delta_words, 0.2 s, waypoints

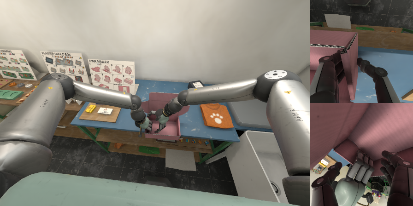R -10 629 365, -50 86 5, 58 38 -72, 98, tips 0 -59 145, 23 57 147, 0 57 147, -23 57 147. L -74 691 360, 7 98 17, -99 5 12, 3, tips 0 -4 142, 23 -26 145, 0 -25 145, -23 -25 145. Base. Head 6 49. Camera 1539, 0 76 65, 100 0 0

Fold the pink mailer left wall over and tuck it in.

R left 3 down 11 away 1 ccw 1 open 1t500500500i500500500m500500500r500500500 L right 0 tipaway 0 close 3t500480486i500513496m500514496r500516495 B500500500 E501500
